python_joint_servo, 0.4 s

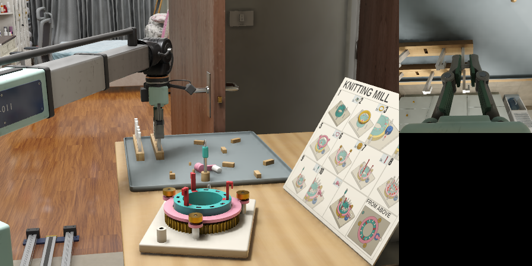R joints -19 92 197 197 0 -92 59, 855 282 81, 0 -1 -100, -64 -77 0, 12. Torso joints 666. Base. Camera -260 -863 479, 72 64 -24, 66 -75 -1
arm.servo_j([-0.338, 1.609, 0.197, 0.197, -0.006, -1.609, 1.028])
arm.gripper.move(0.012)
torso.move(0.666)
base.move(0.000, 0.000, 0.000)

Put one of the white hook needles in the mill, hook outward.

arm.servo_j([-0.338, 1.630, 0.197, 0.197, -0.006, -1.629, 1.028])
arm.gripper.move(0.000)
